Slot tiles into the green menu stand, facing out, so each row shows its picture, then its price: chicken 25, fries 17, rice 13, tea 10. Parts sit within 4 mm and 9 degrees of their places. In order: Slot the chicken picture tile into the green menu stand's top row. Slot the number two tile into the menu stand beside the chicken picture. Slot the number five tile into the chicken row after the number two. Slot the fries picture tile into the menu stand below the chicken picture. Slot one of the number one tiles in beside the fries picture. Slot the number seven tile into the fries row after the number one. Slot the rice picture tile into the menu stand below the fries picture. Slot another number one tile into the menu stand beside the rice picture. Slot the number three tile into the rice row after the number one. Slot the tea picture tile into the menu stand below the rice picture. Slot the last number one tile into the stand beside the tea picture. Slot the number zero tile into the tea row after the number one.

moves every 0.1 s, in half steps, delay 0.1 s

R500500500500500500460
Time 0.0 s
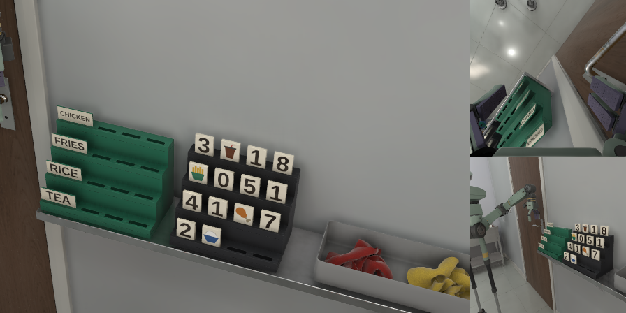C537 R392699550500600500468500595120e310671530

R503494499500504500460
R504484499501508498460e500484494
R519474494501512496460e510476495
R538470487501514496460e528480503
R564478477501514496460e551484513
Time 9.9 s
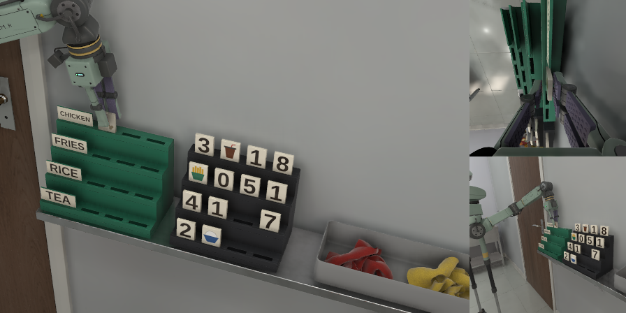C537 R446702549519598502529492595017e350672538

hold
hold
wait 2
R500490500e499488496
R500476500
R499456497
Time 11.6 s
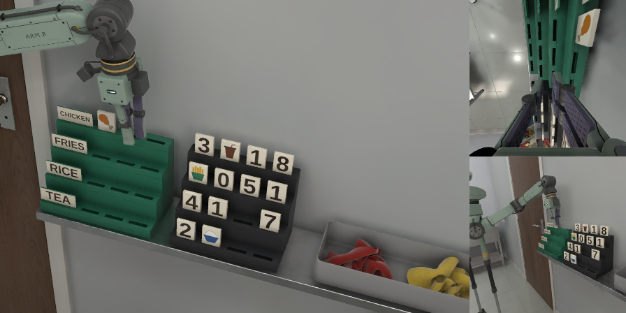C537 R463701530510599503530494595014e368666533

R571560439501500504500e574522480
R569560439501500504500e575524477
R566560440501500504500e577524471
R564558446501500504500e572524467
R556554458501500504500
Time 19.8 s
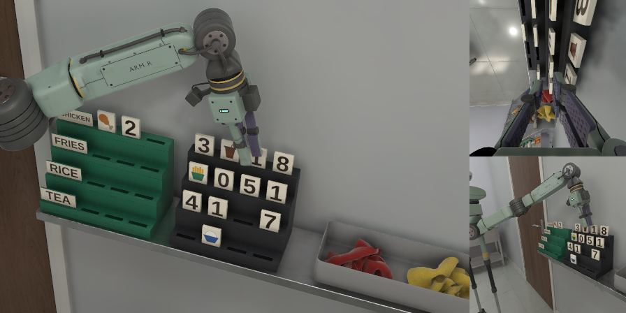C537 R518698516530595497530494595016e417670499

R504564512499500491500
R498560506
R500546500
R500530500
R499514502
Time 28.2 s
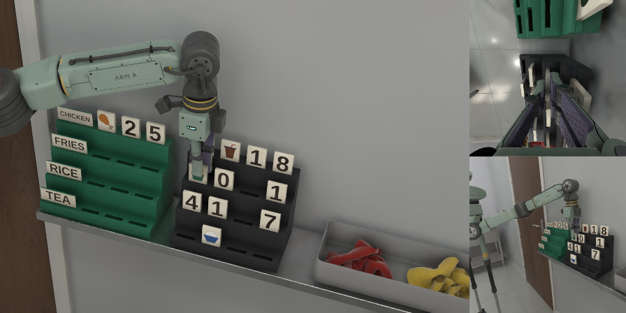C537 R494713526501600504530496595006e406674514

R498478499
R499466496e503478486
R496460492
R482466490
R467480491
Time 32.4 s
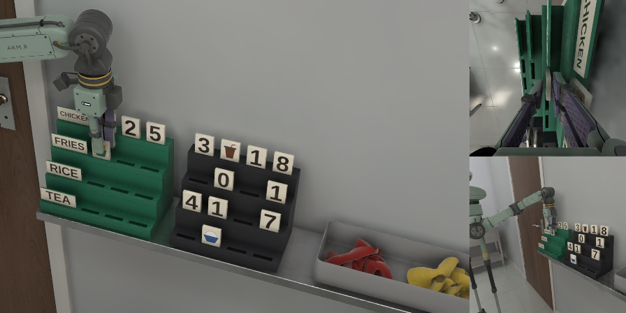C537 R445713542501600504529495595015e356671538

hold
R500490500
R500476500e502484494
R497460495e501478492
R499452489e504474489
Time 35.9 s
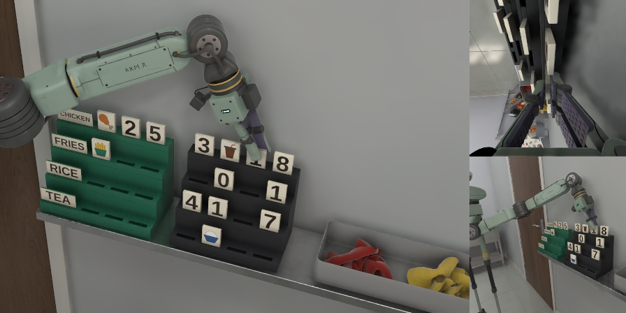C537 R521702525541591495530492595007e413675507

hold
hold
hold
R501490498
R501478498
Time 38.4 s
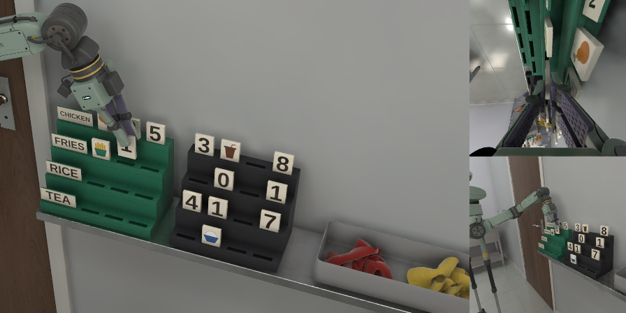C537 R457707537541591495530492595006e347679541

R497514501e499506502
Re500500500
R500500500
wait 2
R500502500
R500506500
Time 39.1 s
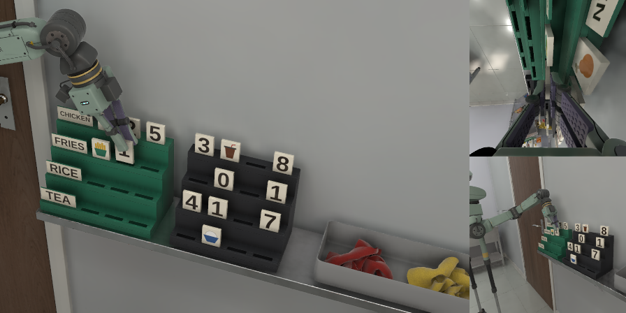C537 R456709538541591494530493595006e345681541

R500510500
R500512500
R500512500
R502510501
R502510501
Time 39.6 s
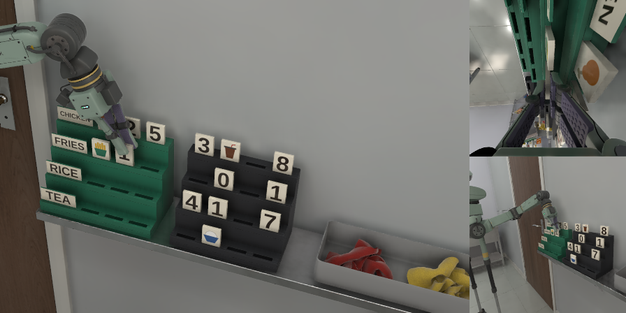C537 R456712538541591494530493595006e345682541

R500508500
R500506500501502498510
hold
R500500500500500500500
hold
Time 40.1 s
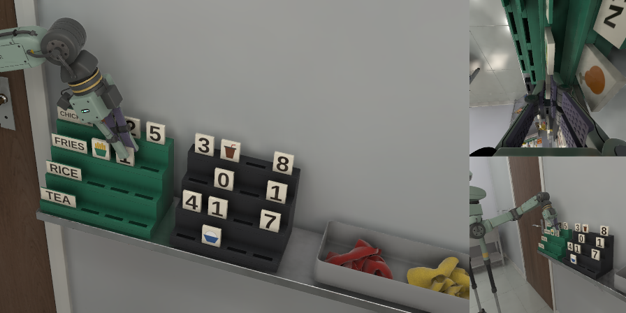C537 R456714538541591494530492595011e344683542

hold
hold
R500490500
R500478500
R503460499e508476494
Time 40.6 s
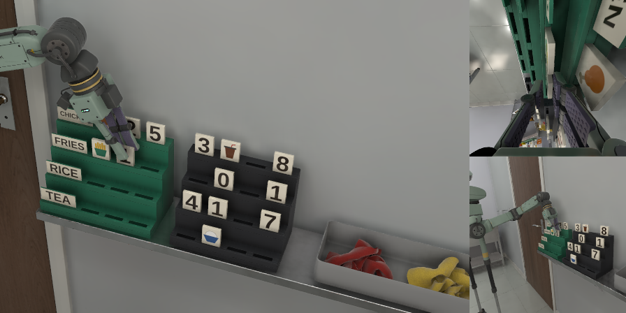C537 R456713538541591494530492595016e344683542

R508450496e515470492
R526454485e532470492
R548472476497500501500e551478492
R571490463e571484490
R585506454e580490487
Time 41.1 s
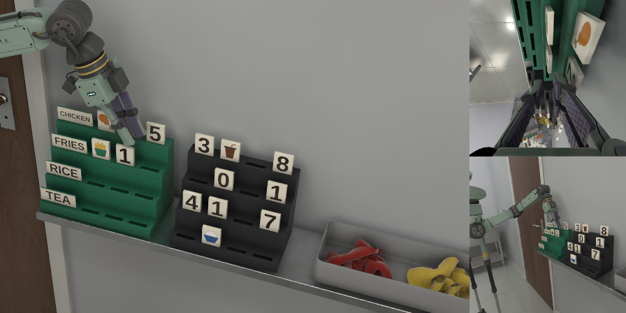C537 R462702535541591494530493595016e351676540

R592514451e586494482
R595514449500500500500e590496477
R592516451e589500473
R592516451e591502467
R594518451498498499500e591504461
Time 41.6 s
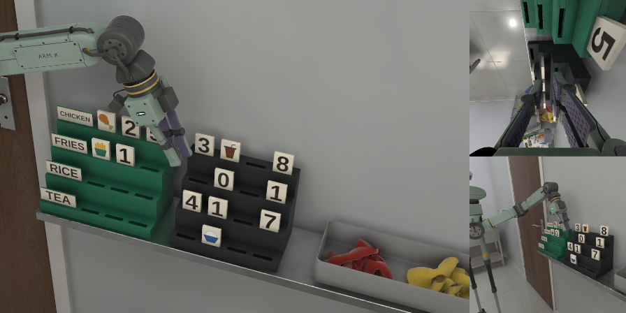C537 R486705522539592493531494595016e375675534

R594516451e591504454
R592516451500500500500e589508447
R594516451e590510439
R590518456500500500500e585510433
R585518461
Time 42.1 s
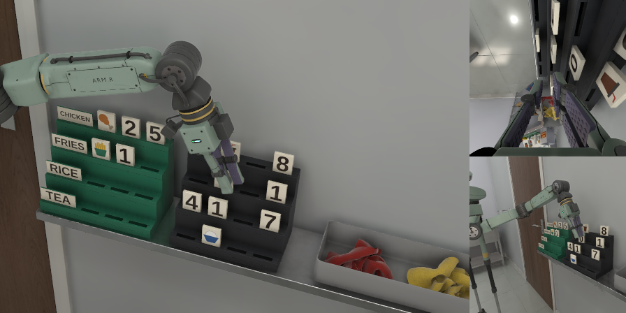C537 R511709509538592492530496595016e400676521

R572518473
R558520492
R540526513
R522534528498498499500
R510542527
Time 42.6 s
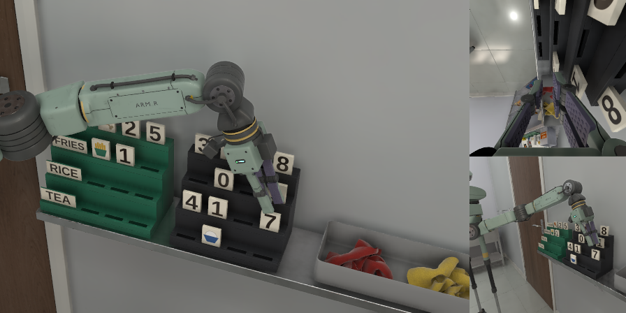C537 R528715503538592491531496595016e417680504

R503546509501500498500
R499540502
R500528500
R500514500
hold
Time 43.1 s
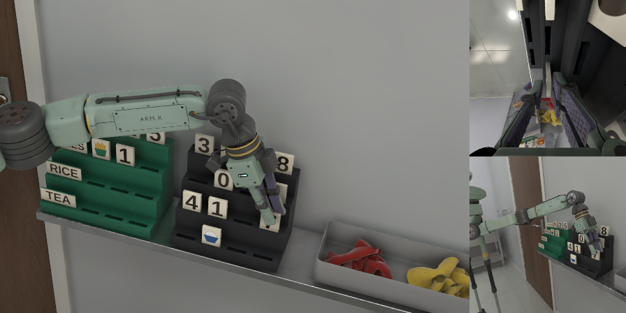C537 R529725507538592491530497595016e417686506

hold
R499500502500500500484
hold
R500500500
hold
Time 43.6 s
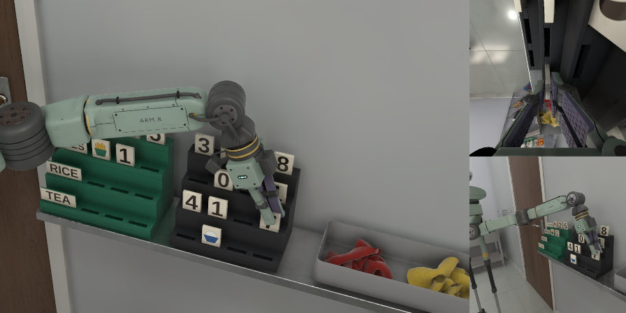C537 R529726507539592491530496595007e417686506

hold
hold
R500498500
R500488500
R501474498
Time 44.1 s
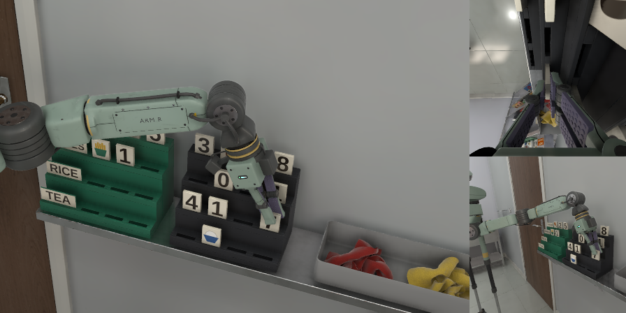C537 R529725507539592491530496595006e417686506

R499454497e508470484
R497440495e504462480
R493436489
R485440487
R464454501502500501500
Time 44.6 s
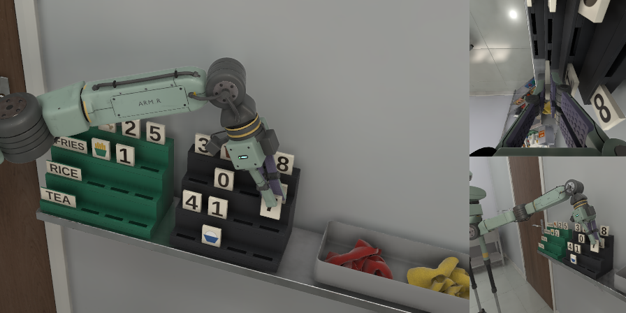C537 R528712505539592491530496595006e418679503

R440472516
R418486532
R405492540e404490586
R398496546500500500500e398488580
R396496548e401494568
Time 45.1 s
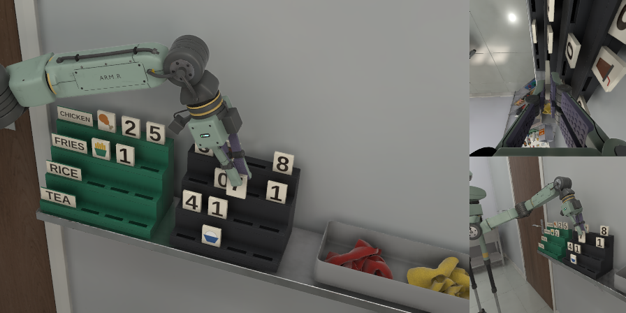C537 R509706511539592493530495595006e401675519

R398496548e405498557
R398496548e404500548
R398496546499502502500e402502541
R400498547e406504534
R415498541501500503500
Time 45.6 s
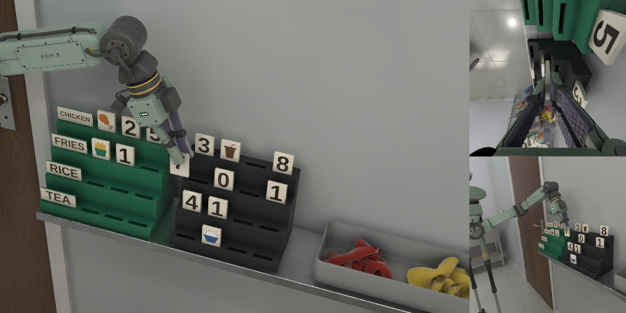C537 R482704524540592493530494595006e374674534

R428502539
R454512537500500500500
R479520533
R496524520
R499522508502500501500
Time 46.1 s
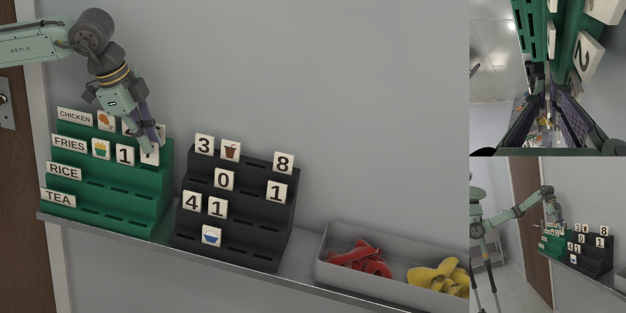C537 R469707533539592494530494595006e359677539

R500514500
hold
hold
hold
R499502502e498494499
R499504502
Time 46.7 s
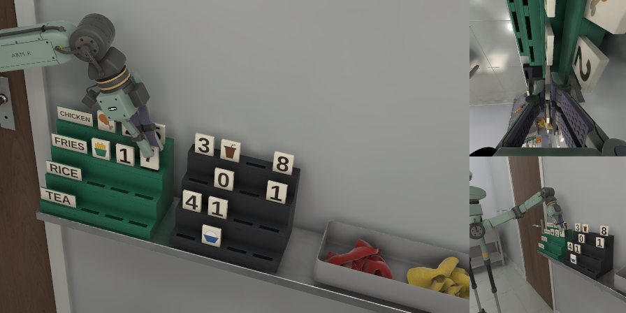C537 R469709534539592494530493595006e358679540

R497508501
R500512500
R500512500
R500512500
R500512500
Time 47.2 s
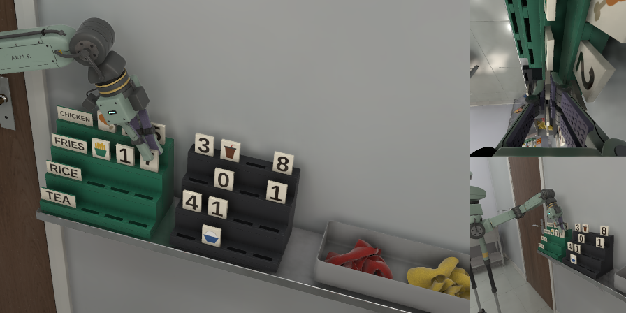C537 R469712534539592494530493595006e358679540

R500510500
hold
R500502500500500500510
hold
hold
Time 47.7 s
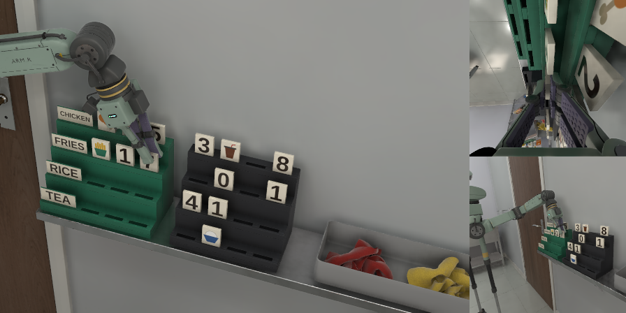C537 R469714534539592494530493595007e357681540

R500500500
hold
hold
hold
hold
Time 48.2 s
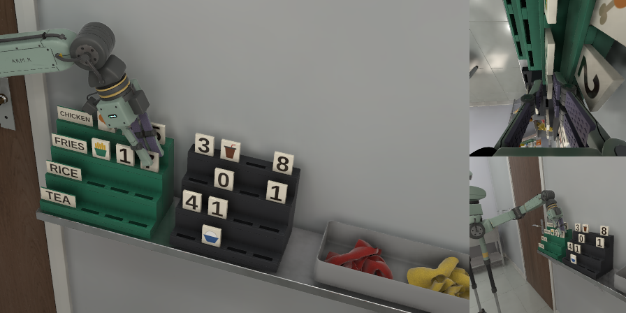C537 R469714534539592494530493595016e357681540

hold
hold
R500488500
R500476500
R503460497e509476492
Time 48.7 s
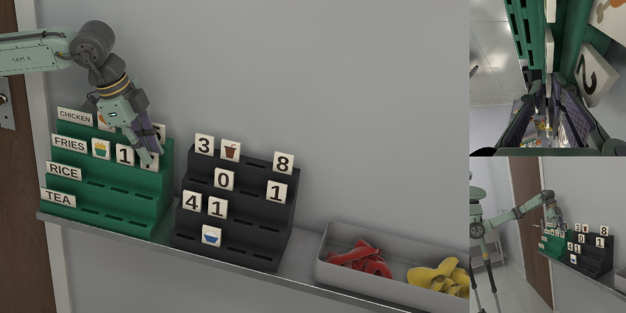C537 R469712534539592494530493595016e358680540

R511450493499500502500e519468487
R528460480501500509500e547464480
R546482463505500516500e577466471
R566508448506498521500e599474461
R578522437506498521500e615482452
